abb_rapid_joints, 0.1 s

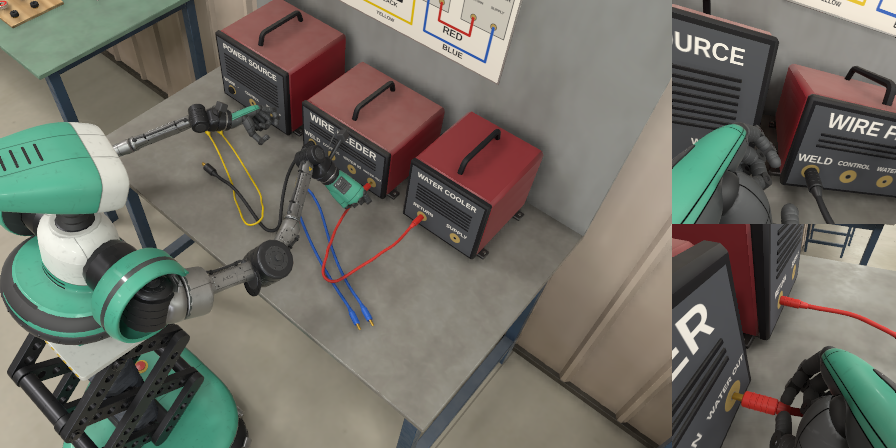R joints 77 16 -56 56 15 -93 131, 732 -225 45, 50 7 -86, -5 -99 -11, 0, tips 16 35 107, 19 55 108, 7 45 63, -10 43 56, -22 41 51. L joints 55 32 -40 88 44 -37 66, 699 77 114, 31 -76 -57, -95 -26 -16, 25, tips 16 -19 107, 17 -74 108, 6 -44 75, -10 -40 66, -22 -39 60. Torso joints 199. Base. Camera -186 -925 1398, 47 40 -79, 67 -74 2
T_ROB_R: MoveAbsJ [76.5,15.9,-55.7,55.5,14.5,-92.8,130.9], vmax, fine, tool0;
T_ROB_R: g_MoveTo 0.1;
T_ROB_R: Set_thumb [16.0,34.9,106.7];
T_ROB_R: Set_index [18.6,55.4,108.4];
T_ROB_R: Set_middle [6.6,44.7,62.7];
T_ROB_R: Set_ring [-10.1,43.3,55.9];
T_ROB_R: Set_little [-21.7,41.5,50.6];
T_ROB_L: MoveAbsJ [54.8,32.3,-39.7,88.0,44.2,-37.2,66.0], vmax, fine, tool0;
T_ROB_L: g_MoveTo 24.7;
T_ROB_L: Set_thumb [16.0,-19.1,106.7];
T_ROB_L: Set_index [16.6,-73.9,107.7];
T_ROB_L: Set_middle [6.0,-43.8,74.7];
T_ROB_L: Set_ring [-10.1,-40.1,65.8];
T_ROB_L: Set_little [-21.8,-39.5,59.6];
Set_torso [198.6];
Set_base [0.0,0.0,0.0];

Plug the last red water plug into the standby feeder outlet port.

T_ROB_R: MoveAbsJ [77.5,14.4,-55.8,52.3,14.3,-91.2,130.4], vmax, fine, tool0;
T_ROB_R: g_MoveTo 0.0;
T_ROB_R: Set_thumb [19.0,47.4,99.7];
T_ROB_R: Set_index [21.6,43.3,101.4];
T_ROB_R: Set_middle [6.6,44.8,62.6];
T_ROB_R: Set_ring [-10.2,43.5,55.7];
T_ROB_R: Set_little [-21.3,41.3,51.1];
T_ROB_L: MoveAbsJ [54.8,32.3,-39.7,87.9,44.3,-37.2,65.9], vmax, fine, tool0;
T_ROB_L: g_MoveTo 24.3;
T_ROB_L: Set_thumb [16.4,-19.5,106.3];
T_ROB_L: Set_middle [6.0,-43.3,74.7];
T_ROB_L: Set_little [-21.3,-39.7,59.9];
Set_base [0.2,0.0,0.0];
